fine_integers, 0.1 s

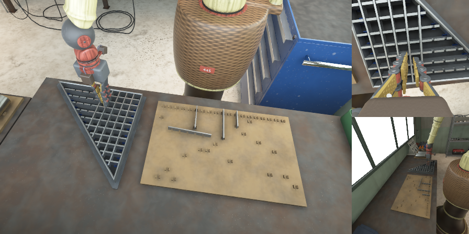R 431 -352 81, -1 0 -100, 3 -100 0, 12. Camera 856 14 714, -55 -11 -83, -26 97 4
43110,-35224,8120,31369,439,-82,1199

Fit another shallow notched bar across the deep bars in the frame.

43410,-29659,8651,31243,-2980,-106,1200
